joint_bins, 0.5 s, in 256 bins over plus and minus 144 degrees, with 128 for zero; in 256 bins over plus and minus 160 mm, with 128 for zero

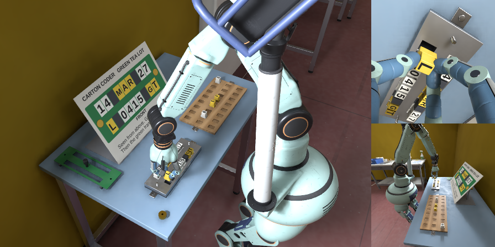R joints -53 20 125 -12 31 51, 224 315 74, 1 0 -100, 98 21 1, 11, tips 0 -25 147, 7 4 146, -6 4 146. Torso joints 283. Base. Camera -329 809 1049, 48 -52 -71, -74 -68 0

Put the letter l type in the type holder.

128 130 128 127 126 129 0 128 128 128 128 128 128 128 128 128 128 128 128 128
